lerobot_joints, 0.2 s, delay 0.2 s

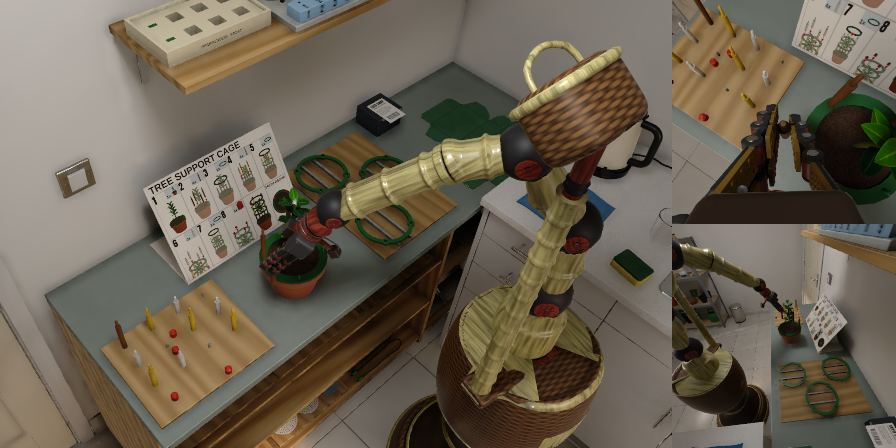R joints -50 2 27 100 -8 20 12, 455 489 220, 37 36 -86, 71 -71 0, 12. Torso joints 177. Camera -411 935 1463, 54 -39 -75, -53 -85 6
{"j1.pos": -50.2, "j2.pos": 1.8, "j3.pos": 27.1, "j4.pos": 100.0, "j5.pos": -8.0, "j6.pos": 20.0, "j7.pos": 12.1, "grip.pos": 9, "t1.pos": 176.8}

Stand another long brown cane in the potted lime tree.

{"j1.pos": -46.4, "j2.pos": -4.5, "j3.pos": 27.7, "j4.pos": 106.9, "j5.pos": -5.4, "j6.pos": 19.4, "j7.pos": 7.6, "grip.pos": 0, "t1.pos": 176.8}
